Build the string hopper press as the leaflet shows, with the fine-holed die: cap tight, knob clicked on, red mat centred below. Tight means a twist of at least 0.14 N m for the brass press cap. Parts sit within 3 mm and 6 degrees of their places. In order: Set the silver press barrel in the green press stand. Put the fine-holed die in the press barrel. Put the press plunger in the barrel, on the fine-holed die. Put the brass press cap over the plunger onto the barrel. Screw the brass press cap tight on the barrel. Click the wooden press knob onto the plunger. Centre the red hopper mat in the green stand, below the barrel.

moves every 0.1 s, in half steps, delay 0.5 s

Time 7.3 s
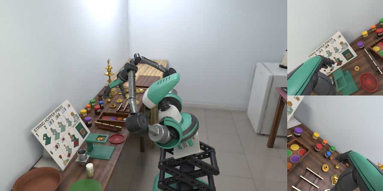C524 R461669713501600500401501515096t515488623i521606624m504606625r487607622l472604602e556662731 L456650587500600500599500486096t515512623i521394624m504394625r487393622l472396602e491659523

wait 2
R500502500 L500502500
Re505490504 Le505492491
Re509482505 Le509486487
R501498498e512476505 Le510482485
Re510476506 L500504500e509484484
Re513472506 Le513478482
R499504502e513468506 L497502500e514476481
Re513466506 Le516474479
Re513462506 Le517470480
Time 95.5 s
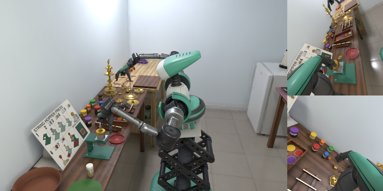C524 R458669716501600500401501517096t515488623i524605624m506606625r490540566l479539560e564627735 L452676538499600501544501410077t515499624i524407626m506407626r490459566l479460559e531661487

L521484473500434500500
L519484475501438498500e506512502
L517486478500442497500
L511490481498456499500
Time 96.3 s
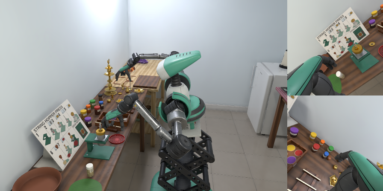C524 R458669716501600500401501517096t515488623i524605624m506606625r490540566l479539560e564628735 L461669526500600500599500489077t515499624i524407626m506407626r490459566l479460559e542670487

hold
hold
R503502505
R512510516500502500500
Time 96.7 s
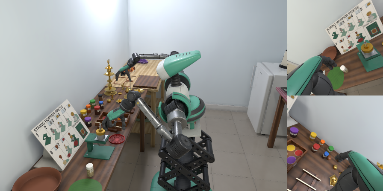C524 R458669716501600500401501517096t515488623i524605624m506606625r490540566l479539560e564627735 L462668524500600500600500503077t515499624i524407626m506407626r490459566l479460559e543670487

R525522527501506498500
R531536532500508497500
R533546529500506497500
R531552516500504497500e517596523
R524554500e506604518 L500500500
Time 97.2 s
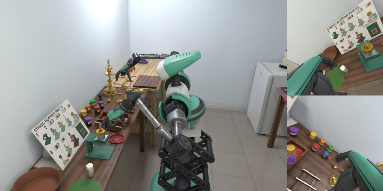C524 R459670717501600500401501517096t515488623i524605624m506606625r490540566l479539560e565629736 L461668524500600500600500503077t515499624i524407626m506407626r490459566l479460559e543670487

R513552482500498500500e494600510
R503542469500496500500e486588501
R499534462502496501500e476576497
R495520464500494503500e476558495
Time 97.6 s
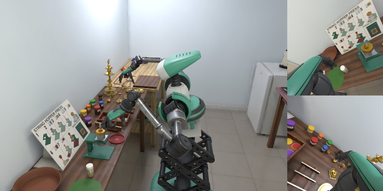C524 R466679723502600500402502522096t515488623i524605624m506606625r490540566l479539560e570645740 L462668524500600500600500503077t515499624i524407626m506407626r490459566l479460559e542670487

R495510475e483538496
R498504487502498501500e487518497
hold
hold
